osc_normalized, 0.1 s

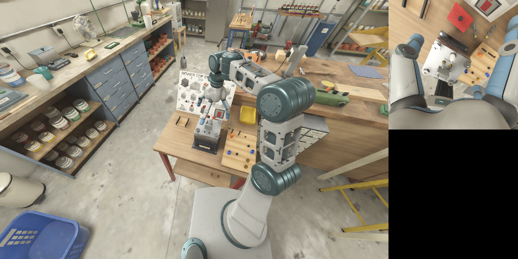R 541 158 243, 0 0 -100, -38 -92 0, 158, tips 0 -89 158, 124 0 138, 0 89 158, -123 0 139. Base. Camera 13 175 747, 60 10 -80, 16 -99 0

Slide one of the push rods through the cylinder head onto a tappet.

[0.008, -0.029, 0.004, 0.000, 0.000, 0.018, -0.88, 0.000, 0.009, -0.002, 0.000, 0.000, 0.000, 0.000, -0.022, -0.002, 0.000, 0.000, 0.000, 0.000, 0.000, 0.000]
